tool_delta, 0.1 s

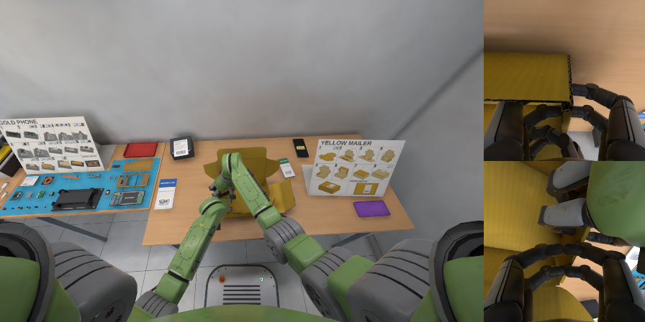R -99 795 375, -26 97 0, -87 -23 -44, 0, tips 18 -7 130, 18 5 128, -18 7 127, -18 -5 129. L -107 832 327, -3 90 44, -100 0 -7, 5, tips 18 12 126, 18 -9 127, -18 -10 126, -18 12 126. Base. Head 0 55. Camera 863, 0 82 58, 100 0 0

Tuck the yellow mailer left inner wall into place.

R508497517501503500500t500500499i500498501m500497502r500504500 L506500510500501500495t500499501i499502499m499509492r499493499
